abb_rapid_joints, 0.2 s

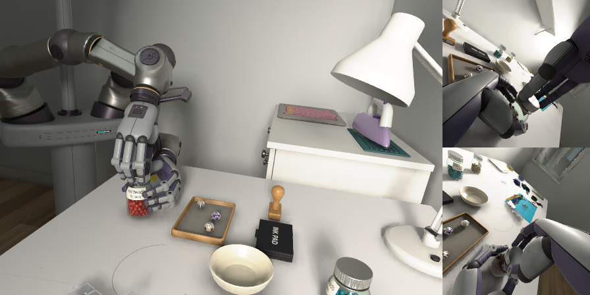R joints -26 76 42 -58 68 92, 723 -36 101, 0 0 -100, 72 -69 0, 40, tips 17 25 137, 25 79 138, 6 83 137, -14 76 133. L joints -9 73 87 -25 -51 75, 724 -42 55, 31 -93 -20, -95 -31 1, 47, tips 15 -18 137, 25 -81 138, 6 -83 138, -15 -85 134. Camera 1306 -309 374, -73 61 -31, 62 78 9
T_ROB_R: MoveAbsJ [-26.1,76.0,42.4,-58.2,67.9,91.7], vmax, fine, tool0;
T_ROB_R: g_MoveTo 39.8;
T_ROB_R: Set_thumb [16.7,24.6,136.8];
T_ROB_R: Set_index [25.0,79.1,137.8];
T_ROB_R: Set_middle [5.5,82.6,137.4];
T_ROB_R: Set_ring [-14.0,76.1,133.3];
T_ROB_L: MoveAbsJ [-9.4,72.8,87.1,-24.7,-51.3,74.7], vmax, fine, tool0;
T_ROB_L: g_MoveTo 47.3;
T_ROB_L: Set_thumb [15.4,-17.8,136.6];
T_ROB_L: Set_index [25.1,-80.5,138.0];
T_ROB_L: Set_middle [5.5,-82.6,137.9];
T_ROB_L: Set_ring [-14.9,-85.5,133.5];

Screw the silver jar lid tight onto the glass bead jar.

T_ROB_R: MoveAbsJ [-26.3,78.4,37.8,-57.6,71.2,91.6], vmax, fine, tool0;
T_ROB_R: g_MoveTo 24.8;
T_ROB_R: Set_thumb [16.7,45.6,130.8];
T_ROB_R: Set_index [25.0,67.1,134.8];
T_ROB_R: Set_middle [4.5,73.7,135.0];
T_ROB_R: Set_ring [-14.2,76.0,133.3];
T_ROB_L: MoveAbsJ [-9.1,72.9,87.1,-24.7,-51.3,74.8], vmax, fine, tool0;
T_ROB_L: g_MoveTo 32.4;
T_ROB_L: Set_thumb [15.1,-54.4,126.7];
T_ROB_L: Set_index [24.2,-60.3,132.9];
T_ROB_L: Set_middle [5.5,-68.8,133.8];
T_ROB_L: Set_ring [-13.8,-79.1,132.5];
